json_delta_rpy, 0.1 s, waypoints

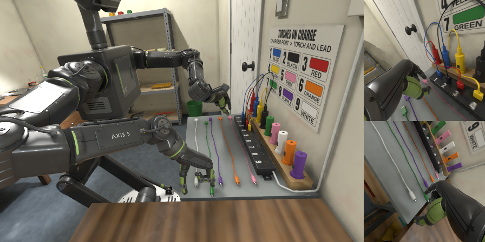R 371 -336 824, 1 -26 -97, 93 37 -9, 49, tips 15 3 124, 14 90 125, 7 43 74, -10 40 66, -21 39 60. L 520 68 885, 41 13 -90, -39 -87 -30, 11, tips 15 -28 124, 15 -66 125, 7 -44 74, -10 -40 66, -22 -39 59. Base. Camera 396 -733 1241, -11 89 -44, 99 7 -11

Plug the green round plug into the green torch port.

{"right": {"position": {"x": 0.4, "y": 0.4, "z": -1.0}, "rotation": {"roll": 0.2, "pitch": 0.2, "yaw": -0.4}, "thumb": {"thumb_x": 0.2, "thumb_y": 0.2, "thumb_z": -0.2}, "index": {"index_x": 0.9, "index_y": -0.4, "index_z": -0.8}, "ring": {"ring_x": 0.0, "ring_y": 0.0, "ring_z": 0.1}, "little": {"little_x": 0.4, "little_y": 0.1, "little_z": 0.9}}, "left": {"position": {"x": -3.3, "y": 1.3, "z": 1.1}, "rotation": {"roll": 1.3, "pitch": 1.4, "yaw": -2.0}, "grip": 0.11, "thumb": {"thumb_x": -0.8, "thumb_y": 0.6, "thumb_z": 0.3}, "index": {"index_x": -0.1, "index_y": 0.3, "index_z": 0.0}, "middle": {"middle_x": -0.2, "middle_y": 0.6, "middle_z": -0.4}, "ring": {"ring_x": 0.0, "ring_y": 0.2, "ring_z": -0.2}, "little": {"little_x": 0.8, "little_y": -0.1, "little_z": -1.6}}, "base": {"forward": 0.0, "left": 0.8, "turn_left": 0.0}}
